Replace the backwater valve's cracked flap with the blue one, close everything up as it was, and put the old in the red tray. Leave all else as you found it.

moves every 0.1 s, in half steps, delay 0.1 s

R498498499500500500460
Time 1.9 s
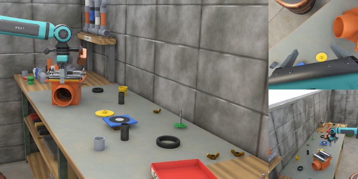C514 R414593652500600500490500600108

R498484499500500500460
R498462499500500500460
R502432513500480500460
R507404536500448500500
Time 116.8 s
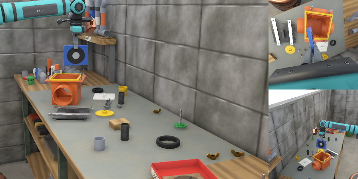C514 R416558711494598519468480593007

R415530607501504503500
R442560573
R466578539
R487574514
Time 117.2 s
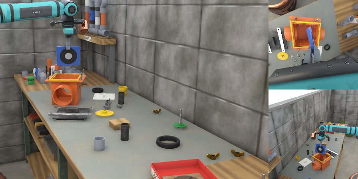C514 R405566725494598520470479593007

R495556503
R496530499
R497512497
hold
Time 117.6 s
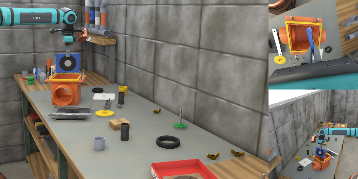C514 R404574726493598520470479593007

hold
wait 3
R499508497
R499522497
R499532497502502501500
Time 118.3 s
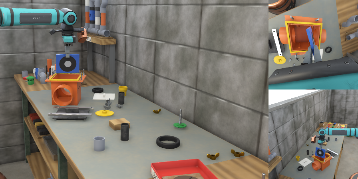C514 R404576726494598520470479593007

R497534497502506501500
R493526496500522500500
R491520497500538500500
R491516497500544500500
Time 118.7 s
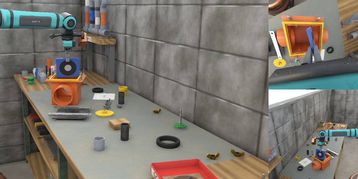C514 R404581726496598521484479596007

R492516497500538500500
R494518498500524500500
R497516497
R498512493
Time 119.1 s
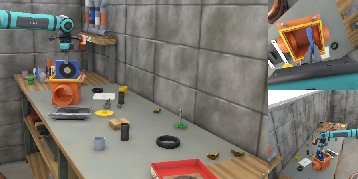C514 R403584726499598521497479598007

R498506489
R499508485
R498508487496500499500
R499506497487500500500
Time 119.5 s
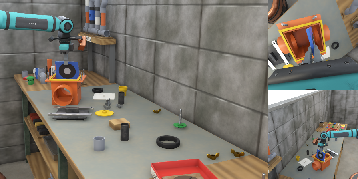C514 R403585724499598522497478598007

R499504510479500499500
R498498518473500499500
R497498520471500499500
R497502520475500500500
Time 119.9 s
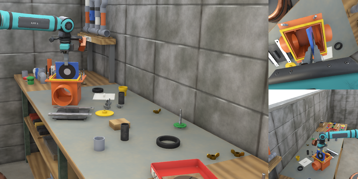C514 R403586727500600509497491600007

R497504516481500500500
hold
hold
R498496499
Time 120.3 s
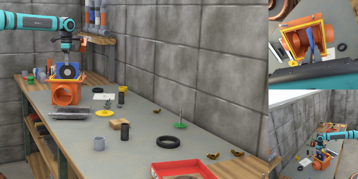C514 R403587729500600501497499600007

hold
hold
R498520499
R497544501
R497574501
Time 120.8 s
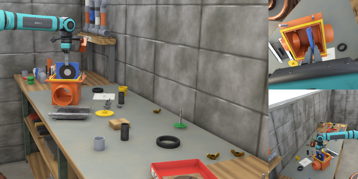C514 R403589729500600501497499600007

R498590499
R498600499
R499596497
R499578497
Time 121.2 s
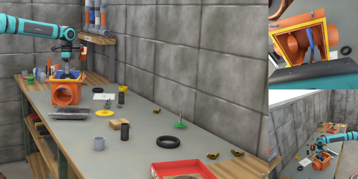C514 R403604730499600500497500600007

R499554497
R499528497
R499510497500500500519
hold
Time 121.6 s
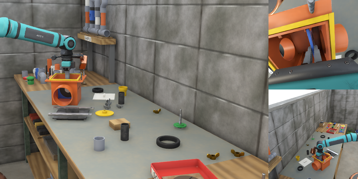C514 R403613730500600501497499600007

hold
hold
hold
hold
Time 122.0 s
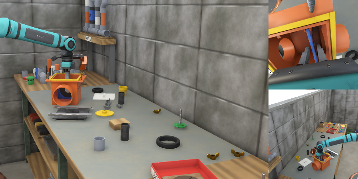C514 R403614730499600500497500600026

hold
R498470499
R498438499500504500500
R500390500500526500500
R510362501500550500514
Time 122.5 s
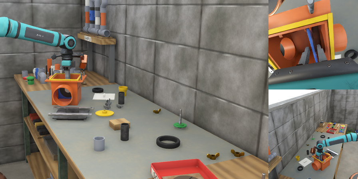C514 R403606730499600500501500600026

R545368517500568500500
R586398533500574500500
R626442551500576500500
R650474561498578499500
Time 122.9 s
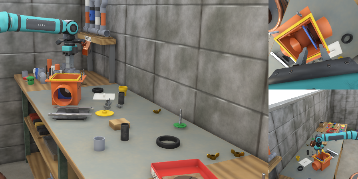C514 R415587735500600501541499591040

R662504565498580499500
R662528565500582500500
R647564558500582500500
R627600549500582500500
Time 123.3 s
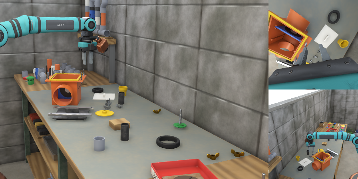C514 R438588745500600500574500567040

R593636538500582500500
R563654526501580498500
R534648512501572498500
R515628505501560498500
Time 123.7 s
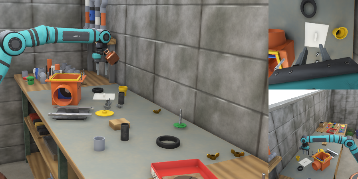C514 R455614751500600500598500520040

R504594499500538500500
R501564498500520500500
R499532497
hold
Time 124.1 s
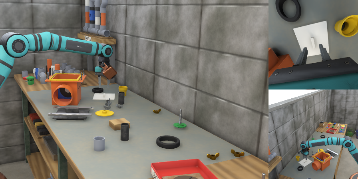C514 R455628751500600500600500503040

hold
hold
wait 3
R498518499
R500538500
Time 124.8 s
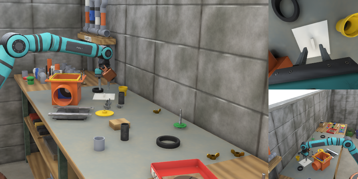C514 R455629752500600500600500503040

R500552500
R500550500
R499532497
hold
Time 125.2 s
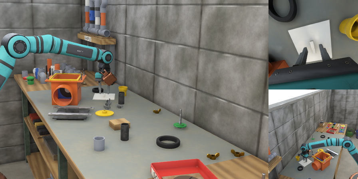C514 R456637752500600500600500503040

hold
hold
R498498499500500500460
hold
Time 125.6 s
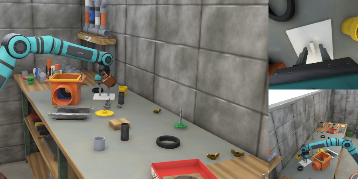C514 R456638752500600500600500503024

hold
R499496497
hold
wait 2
R498476499
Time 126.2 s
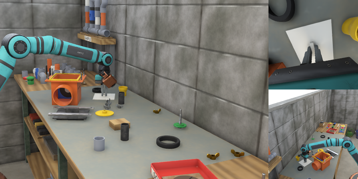C514 R456639752500600500600500503011

R498450499
R498404499
R499366497
R497336497
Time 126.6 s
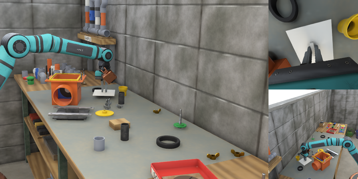C514 R456623752500600500600500503011

R493324496
R477324486
R458332475
R425354454
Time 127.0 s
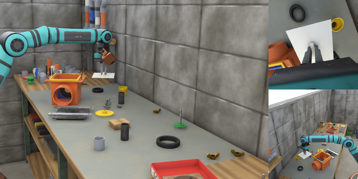C514 R453597750500600500600500503011

R395384437
R369424420
R354458413
R347482408
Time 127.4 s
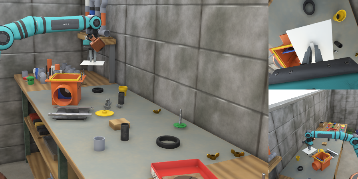C514 R430582737500600500600500503011

R347496408
R360510415
R381528428
R418552449
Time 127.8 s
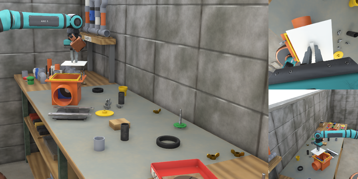C514 R407585723500600500600500503011

R455570472
R481566487
R493552496
R497526497
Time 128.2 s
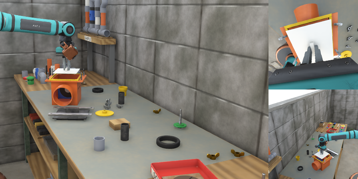C514 R404596721500600500600500503011

R497510497
hold
hold
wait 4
R498510499
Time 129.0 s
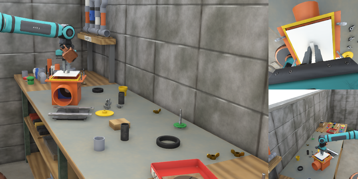C514 R404597721500600500600500503011

R496526499
R496538499
R497540497
R499538497
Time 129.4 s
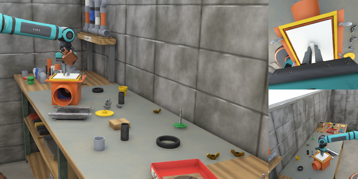C514 R403603721500600500600500503011

R499534497
R498522499
hold
hold
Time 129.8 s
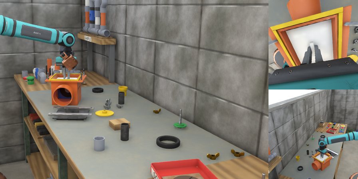C514 R403607721500600500600500503011

hold
R499500497500500500529
hold
hold
hold
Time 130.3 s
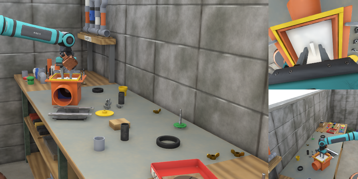C514 R403607721500600500600500503040

R497482497
R497456497
R499420489500488500500
R506386475501464498500
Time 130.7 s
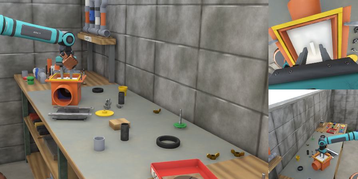C514 R403602720500600500600500504040

R517386438500442500500
R531414390500428500500
R542454352500422500500
R549482331500420500500
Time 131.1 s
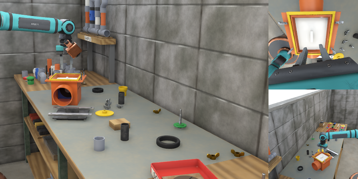C514 R407587709500600500594500535040

R551498325501418498500
R551514325501418498500
R549536331499418497500
R545566342498420499500
